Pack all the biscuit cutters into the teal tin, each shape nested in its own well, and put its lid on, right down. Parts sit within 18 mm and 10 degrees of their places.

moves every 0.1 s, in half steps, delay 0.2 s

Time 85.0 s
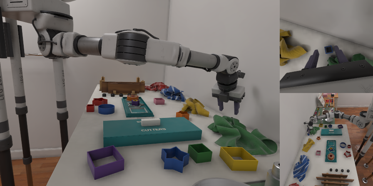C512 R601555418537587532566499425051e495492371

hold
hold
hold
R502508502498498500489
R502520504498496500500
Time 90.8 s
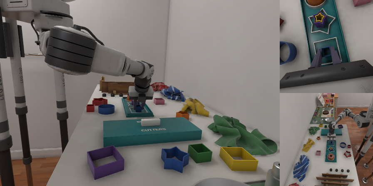C512 R500562447492587549598500517027e463497339

R500502500500500500540
R502500500500500500538
hold
R500500500
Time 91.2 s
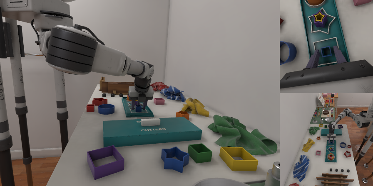C512 R500563447492587548598500517053e464497339

hold
hold
R500488500
R500470500
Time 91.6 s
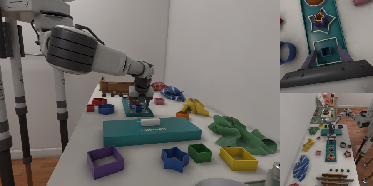C512 R500563447492587548598500518067e464497339

R514452497498500498500
R539440489492504499500
R569444481484508497500
R590464475476510498500
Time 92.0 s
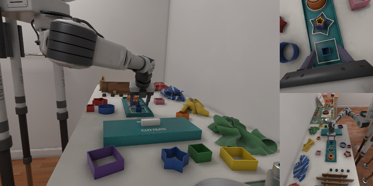C512 R502556446493588547598499517069e464494339

R602484472472512496500
R606496470472512496500
R606502468472514496500
R606504468470514498500
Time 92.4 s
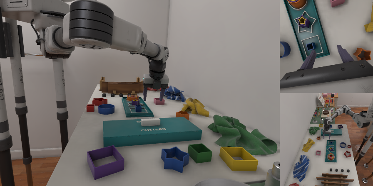C512 R520549441497595532600500510069e472483345

R606508468470514498500
R604516470470512498500
R586526473474510500500
R559536479478508500500
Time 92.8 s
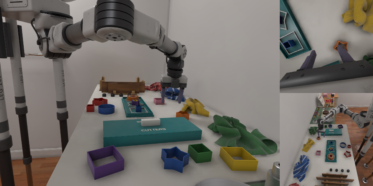C512 R542550434500599512600500501069e484476357

R529532488486506499500
R512518495
hold
hold
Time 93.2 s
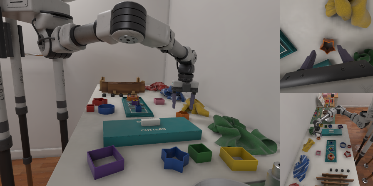C512 R552556431500600499600500495069e491476367

hold
R500510500
R498522500
R498534500
R500538500
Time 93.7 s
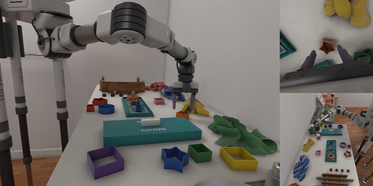C512 R552556430501600499600499495069e492477367

R500532500
R500522500
R500510500
hold
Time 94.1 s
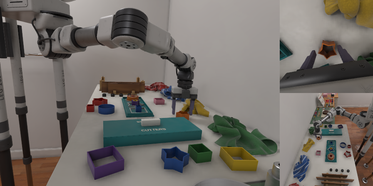C512 R552564431500600499600500495069e492480368

hold
R500500500498502500482
hold
R500500500500500500500
hold
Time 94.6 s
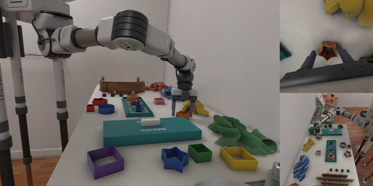C512 R552565431501600499600499495069e493481368

hold
hold
R500496500
R500480500500500500496
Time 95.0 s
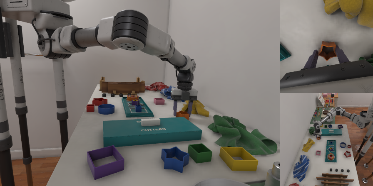C512 R552565431501600499600499495054e493481368

R498460502
R487434511500504500500
R470420522500510500500
R447428536500514500500
